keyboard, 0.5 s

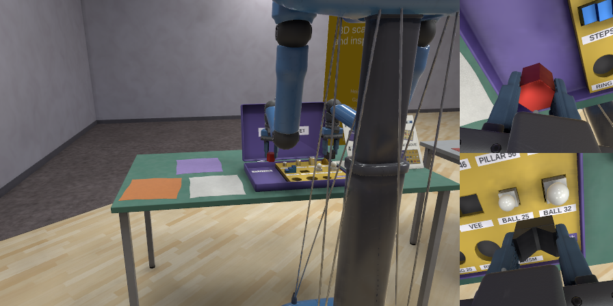R 489 459 1535, 0 100 0, 99 -1 12, 44. L 193 456 1488, 0 100 0, 92 0 -39, 36. Base. Camera 594, 0 29 96, 100 1 0

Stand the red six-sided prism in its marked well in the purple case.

R> a83 f7 w6 q1 x10 L> x10
